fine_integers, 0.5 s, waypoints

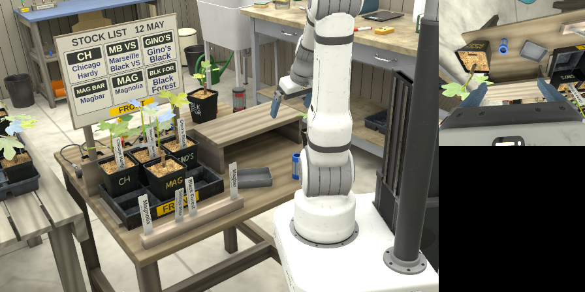R 58 -372 251, 15 -40 -90, 92 39 -2, 110. Base. Camera 353 945 822, -5 -89 -45, -99 9 -7
5830,-37195,25138,15175,23044,-3665,11000,0,0,0

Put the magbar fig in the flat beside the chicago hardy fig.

-6347,-42380,16651,16530,21812,-3939,11000,-9,-1,1
